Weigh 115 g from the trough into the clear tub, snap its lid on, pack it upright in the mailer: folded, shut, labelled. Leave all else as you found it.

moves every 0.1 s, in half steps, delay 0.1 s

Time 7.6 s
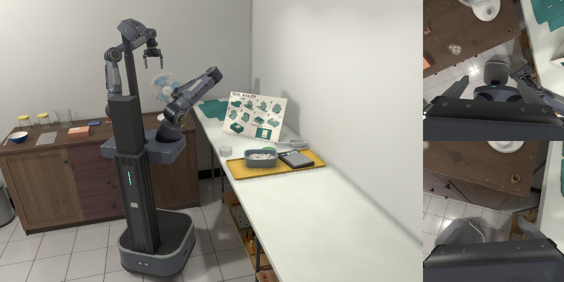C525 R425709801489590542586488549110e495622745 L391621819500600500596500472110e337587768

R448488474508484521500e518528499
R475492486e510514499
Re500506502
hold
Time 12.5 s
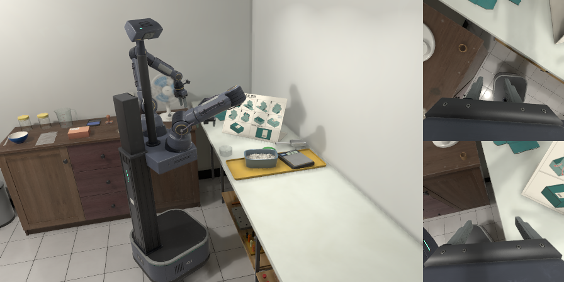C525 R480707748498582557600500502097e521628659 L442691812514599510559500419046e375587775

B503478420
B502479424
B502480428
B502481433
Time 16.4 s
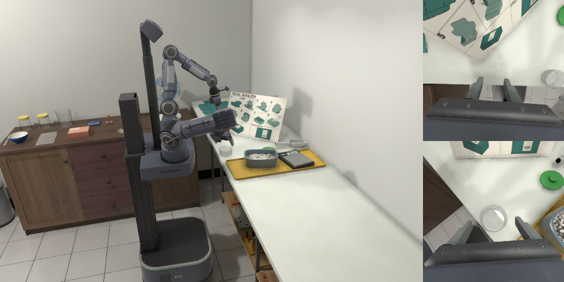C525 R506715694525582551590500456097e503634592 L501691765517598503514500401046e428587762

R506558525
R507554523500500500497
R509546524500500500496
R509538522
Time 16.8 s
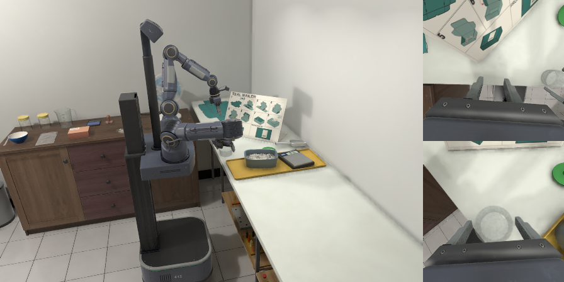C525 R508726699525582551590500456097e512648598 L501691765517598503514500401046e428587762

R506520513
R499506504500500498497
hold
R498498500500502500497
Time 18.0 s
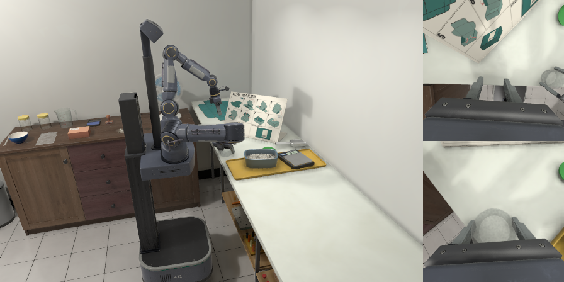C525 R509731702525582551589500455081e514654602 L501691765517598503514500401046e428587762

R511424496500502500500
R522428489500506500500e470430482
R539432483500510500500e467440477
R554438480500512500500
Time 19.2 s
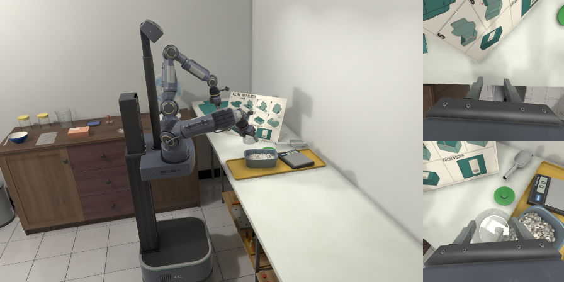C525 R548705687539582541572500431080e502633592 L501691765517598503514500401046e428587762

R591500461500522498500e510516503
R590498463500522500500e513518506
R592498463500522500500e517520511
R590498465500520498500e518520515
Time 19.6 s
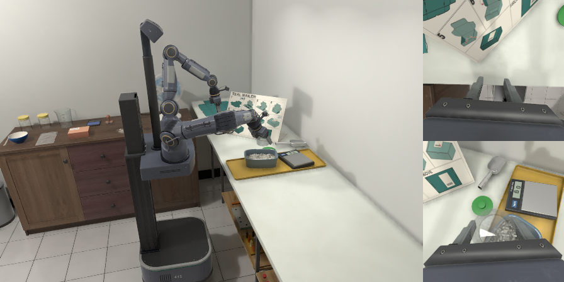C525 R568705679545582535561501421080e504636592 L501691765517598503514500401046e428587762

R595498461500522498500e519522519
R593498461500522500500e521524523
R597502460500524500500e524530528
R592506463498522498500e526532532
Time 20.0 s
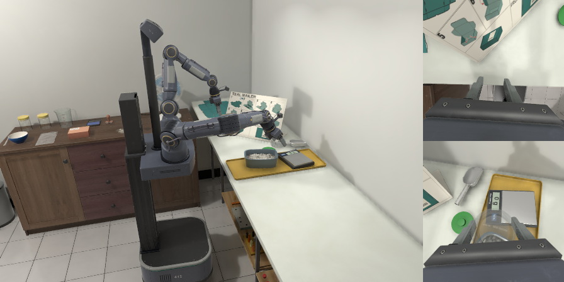C525 R588705671550582527547501412080e508641596 L501691765517598503514500401046e428587762

R586514466498520498500
R575518469500518498500
R567528471500516500500
R560538474500516500500
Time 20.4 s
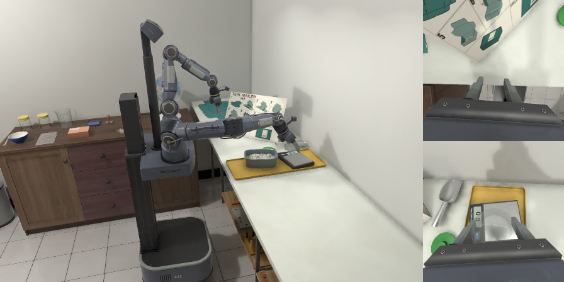C525 R606709664554582520534500406080e513647603 L501691765517598503514500401046e428587762

R539550483
R515552492500504498500
R502546498e505530505
R498534500500500498524e506526503
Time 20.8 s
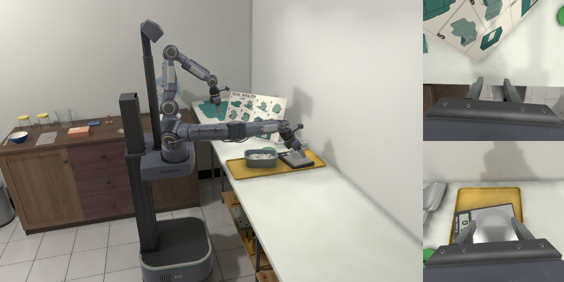C525 R613720661555582517529500404080e517655608 L501691765517598503514500401046e428587762

R496520501e504514503
Re502508500
hold
hold
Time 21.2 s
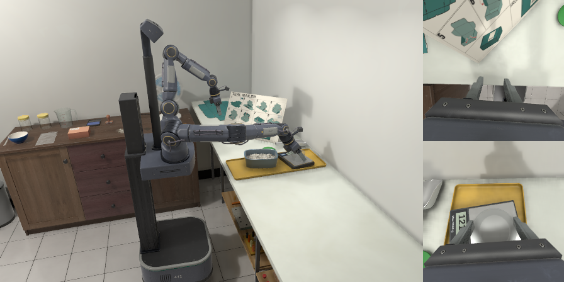C525 R613723661555582517529500404096e517658608 L501691765517598503514500401046e428587762

hold
hold
hold
R498498500
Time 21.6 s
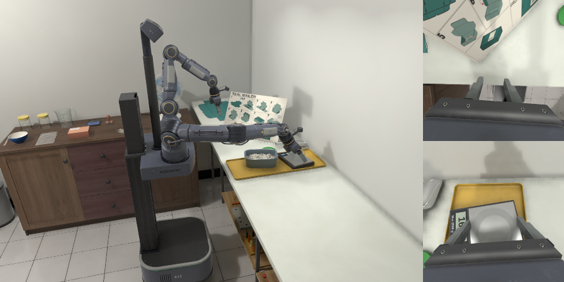C525 R613723661555582517529500404104e517659608 L501691765517598503514500401046e428587762

hold
R496494499
R484470496
R471444490498500502500
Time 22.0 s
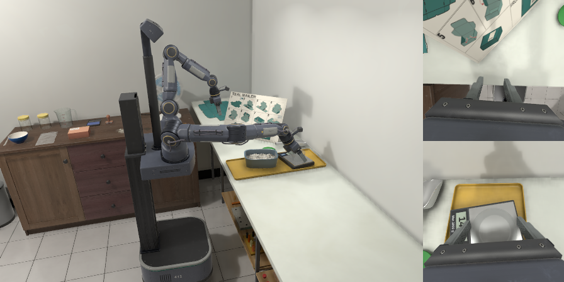C525 R613723661555582517529500404104e517658608 L501691765517598503514500401046e428587762

R463430489497500508500
R461432490496500516500
R463434489493500523500
R465438491492500527500e499476518
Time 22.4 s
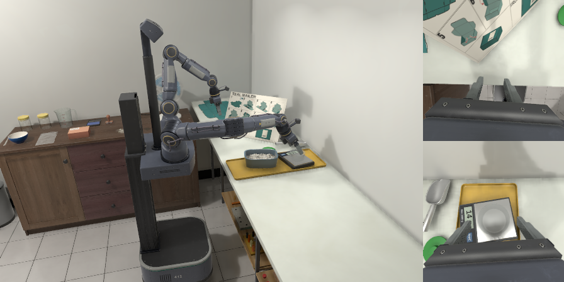C525 R606711659550585515529500404104e514648604 L501691765517598503514500401046e428587762

R475460494495500519500e500488514
R488486496
hold
hold
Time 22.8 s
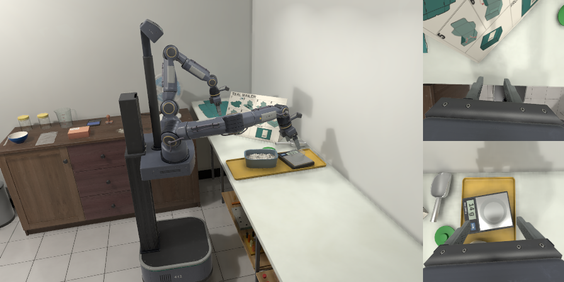C525 R602702658539591512529500404104e514644606 L501691765517599503514500401046e428587762

R494498538501504490497
R491498575503508482500
R490496596503508478500e507488535
R491498590505508481500e508492540
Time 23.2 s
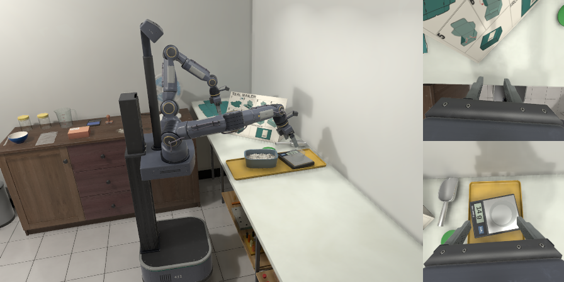C525 R601702668546588511525499403104e514642609 L501691765517598503514500401046e428587762

R489500591505508479497e509494546
R488498593505508479500e510494554
R488496597505510479497e511496564
R489498603505510477500e511500576
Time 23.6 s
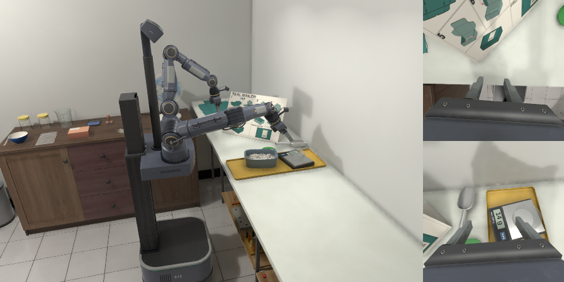C525 R599702684558581510520499402098e516641618 L501691765517599503514500401046e428587762

R488502595505510477497e509506576
R490506585505508479500e506512572
R491510575503508482497e504518571
R490514567502506484500
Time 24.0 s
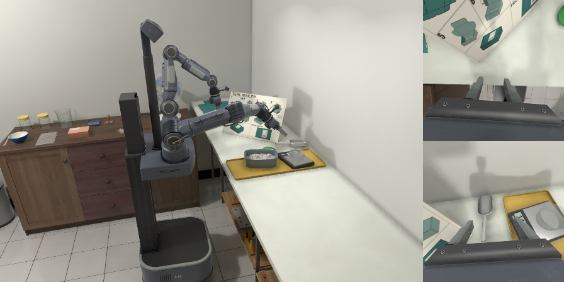C525 R597703705571570509513499401092e518641634 L501691765517599503514500401046e428587762

R492510541503504490497
R496504516
R500498500500500498497
hold
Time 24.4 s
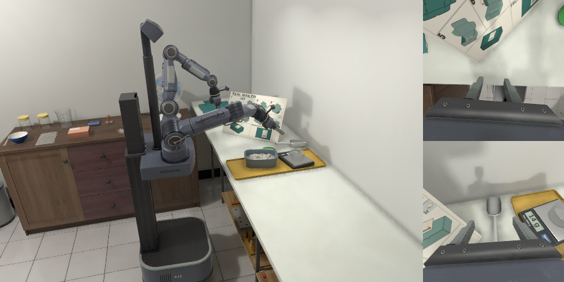C525 R596705715576564507509500400083e518644643 L501691765517598503514500401046e428587762

R498498498500500500497
hold
R498498498500500500497
hold
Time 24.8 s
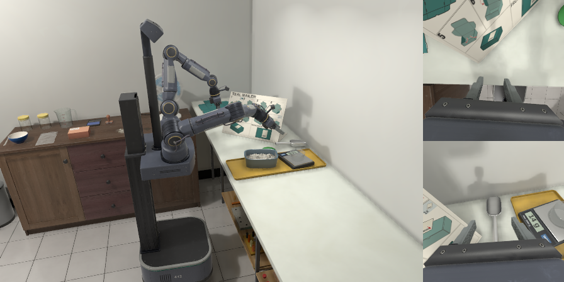C525 R596705715576564507509500400077e518644643 L501691765517598503514500401046e428587762

R498498498500500500497
hold
R498498498500500500497
hold
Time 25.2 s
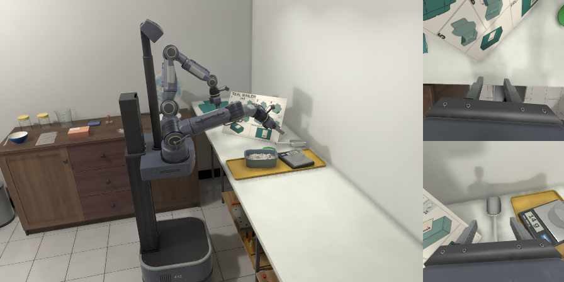C525 R596705715576564507509500400071e518644643 L501691765517598503514500401046e428587762

R498498498500500500497
hold
R498498498500500500497
hold
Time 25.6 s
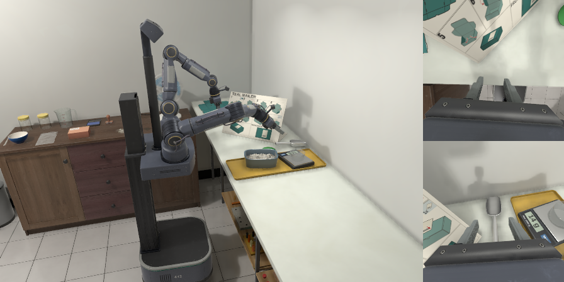C525 R596705714576564507509500400065e518644643 L501691765517598503514500401046e428587762

R496498497500500500497
hold
R498498498500500500497
hold
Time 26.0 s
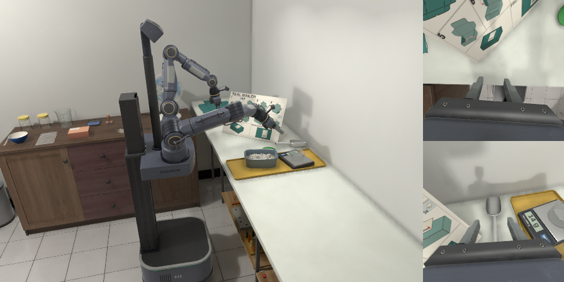C525 R596705714576565507509500400059e518644643 L501691765517598503514500401046e428587762

R498498500500500500497
hold
R498498500500500498497
hold
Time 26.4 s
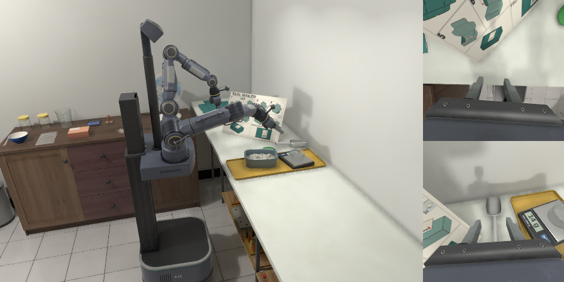C525 R596705714576565507509500400056e518644643 L501691765517598503514500401046e428587762

R498498498500500500497
hold
R498498498502500500497
hold
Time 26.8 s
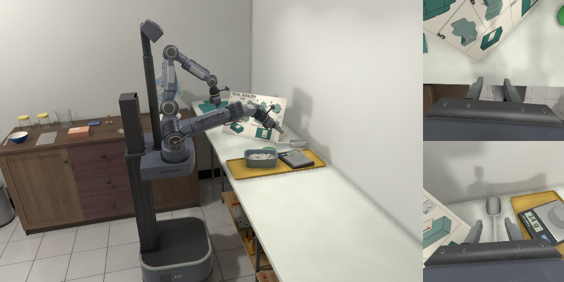C525 R596705714576564507509500400047e518644643 L501691765517598503514500401046e428587762

R502508498500500500495
R516538500
R530566502500502500500
R534578503
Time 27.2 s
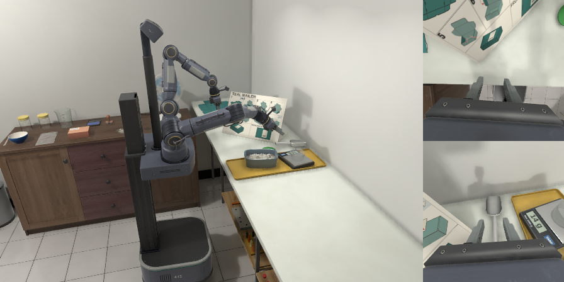C525 R599711715576565507509500400042e518646644 L501691765517598503514500401046e428587762

R532574503500502500500
R530562500e504564529
R530554500500502498460
R528544500500500498460
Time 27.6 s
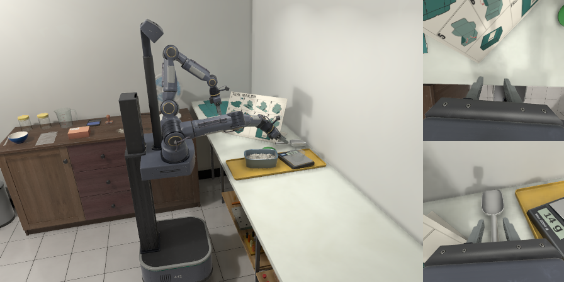C525 R606726715576565506508500400042e519659651 L501691765517598503514500401046e428587762

R522532501500500500460
R512514500500500500500
R502502498500500500462
hold
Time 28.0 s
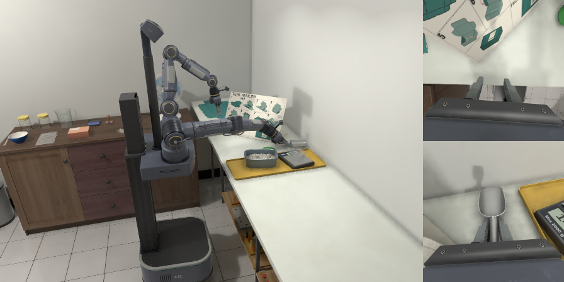C525 R611732716576564505508500400017e519667656 L501691765517598503514500401046e428587762

hold
hold
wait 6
R490472497
R482448495
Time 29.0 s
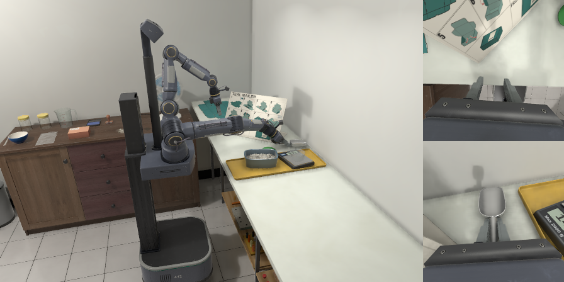C525 R610731716576565505508499400016e519667656 L501691765517598503514500401046e428587762

R481434495
R477438495
R457440479501502506500e502448456
R435438460500502514500
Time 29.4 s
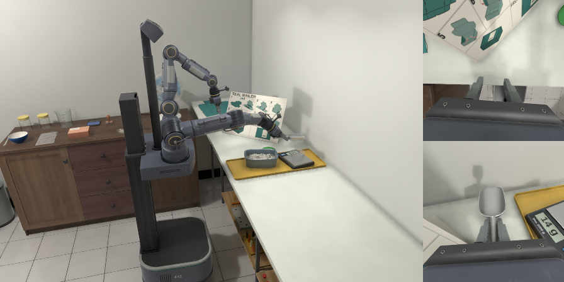C525 R607720715576565505508500400016e519657651 L501691765517598503514500401046e428587762

R422438450501502518500
R420440450501504518500
R418442450499504518500
R416448449499504518500e481444439
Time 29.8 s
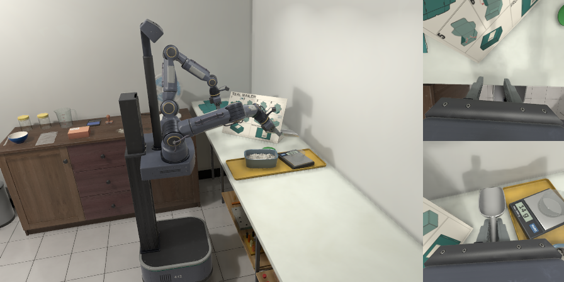C525 R590706705568574504505501400016e518642637 L501691765517599502514500401046e428587762

R413458447499504520500e479454438
R411470445499504522500e474456440
R405476442499504522500e471458439
R403482441501504522500e468462441
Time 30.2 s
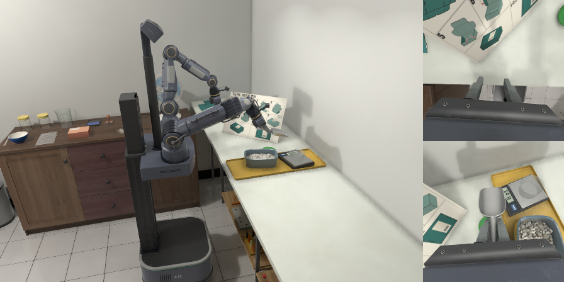C525 R572698694557582502502501400016e513631623 L501691765517599502514500401046e428587762

R402484441501506522500e466464440
R402484441499506522500e464466442
R405484444499504522500
R402484441500504524500
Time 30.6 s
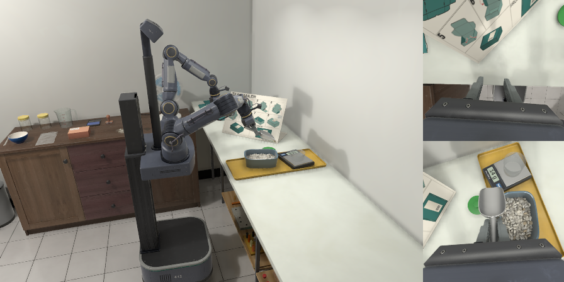C525 R554695683545589500499501400016e506623611 L501691765517598503514500401046e428587762

R402484441501504522500
R402484441501504522500e447470446
R402484441499504522500e445474447
R411488445498504524500e448480454
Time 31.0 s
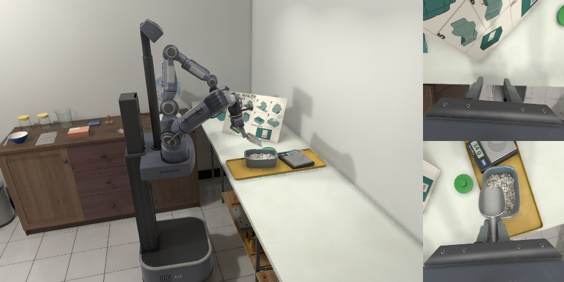C525 R534692671531595500496501400016e495615599 L501691765517599502514500401046e428587762

R461512466500504528500
R512538486502502531500
R535556497502500525500
R531556498
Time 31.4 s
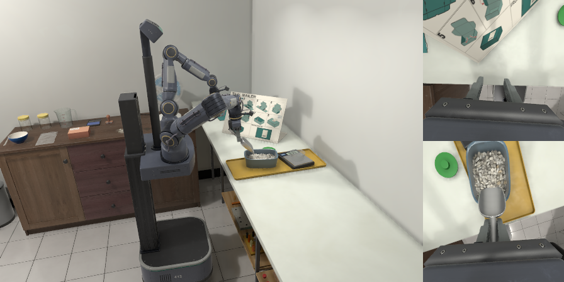C525 R526696663509600499494500400016e492616593 L501691765517598503514500401046e428587762

R520554499500500498500e528534502
R516550498500500488500e520526501
R522546499499500480500
R533542497500500476500
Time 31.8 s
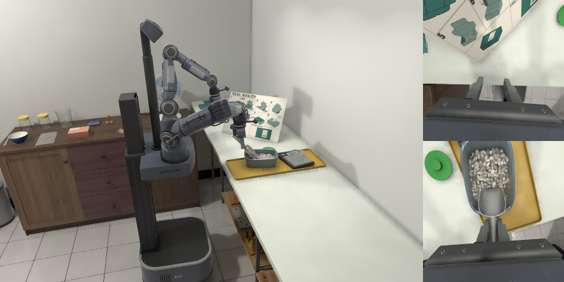C525 R531706663510599499494500400016e498624594 L501691765517598503514500401046e428587762

R537538495498500471500
R541534496499502465500
R539530496497502463500
R537530495497500463500e516516513
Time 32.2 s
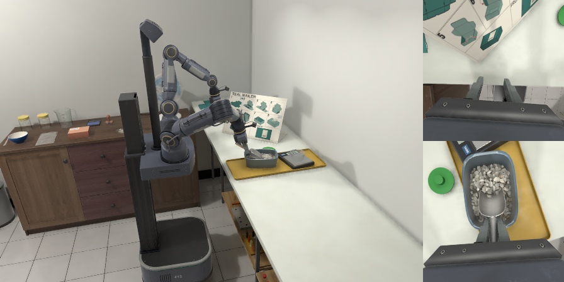C525 R539715663533594498494500400016e500625596 L501691765517598503514500401046e428587762

R525520498497500463500e517518511
R514508498499500464500
R506494501499500464500
R498482502497500463500
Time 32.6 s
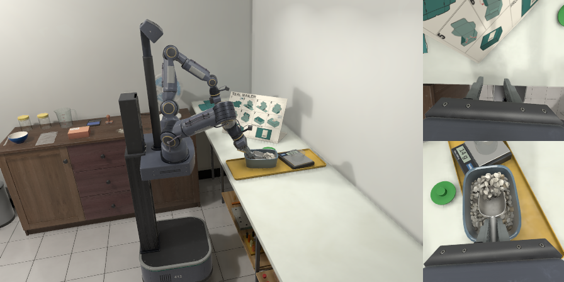C525 R543719662555583497494500400016e503628599 L501691765517598503514500401046e428587762

R484470502498500475500
R476466500
R482474499501500496500
hold
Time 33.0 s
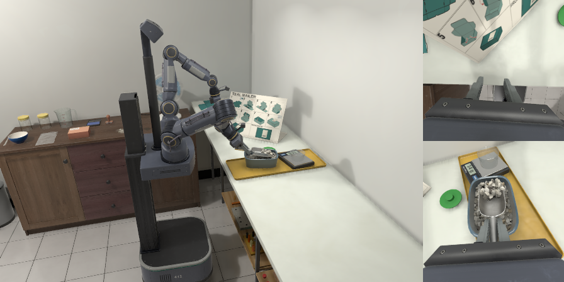C525 R540714663566575496494500400016e504626601 L501691765517598503514500401046e428587762

hold
hold
hold
hold
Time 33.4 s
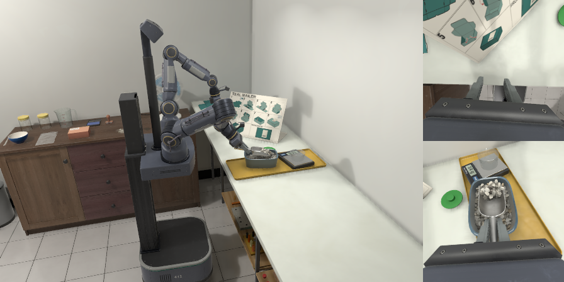C525 R540713663567574496494500400016e503625601 L501691765517598503514500401046e428587762

hold
R492486503499502494500
R485476508498506488500
R486480514497512479500
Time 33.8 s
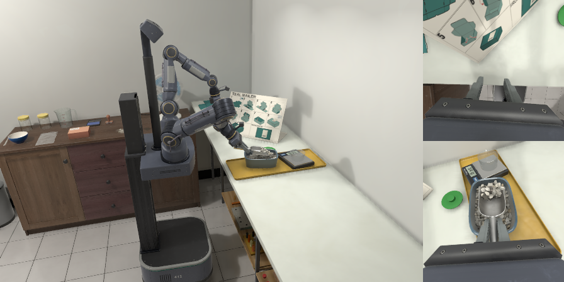C525 R539712663568573495493500400016e503625601 L501691765517598503514500401046e428587762

R493490517496516473500
R497494520494518469500
R497492520494518469500
R495492519494518469500
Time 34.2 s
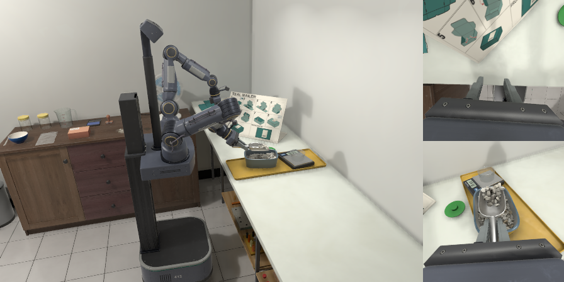C525 R538710666578561486483499401016e510629614 L501691765517598503514500401046e428587762

R500492516494516471500e523524588
R527486510496510483500e501490549
R558482502501504496500e486470498
R588486495501502504500e487478464
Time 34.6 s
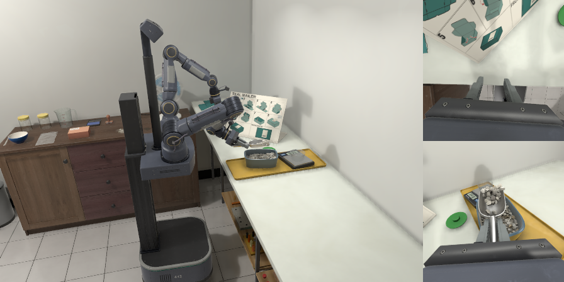C525 R542708670586545475472500404016e514632629 L501691765517598503514500401046e428587762

R606492493503500507500
R614498496503498508500
R607502498503498508500
R597506498
